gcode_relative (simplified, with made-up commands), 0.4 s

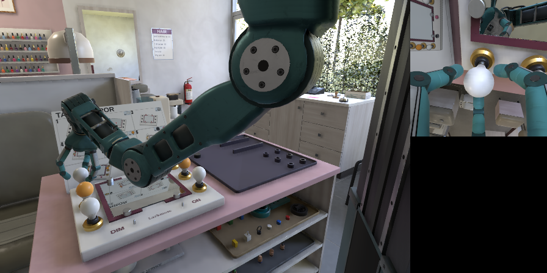R 665 -158 94, 22 12 -97, -45 89 0, 52, tips 0 -35 152, 30 17 152, -30 17 152. Base. Camera 64 347 427, 32 -90 -30, -95 -32 -2

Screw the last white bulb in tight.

G91 G1 X0.3 Y0.3 Z1.0 A0.0 B-0.1 C30.3 S52.3
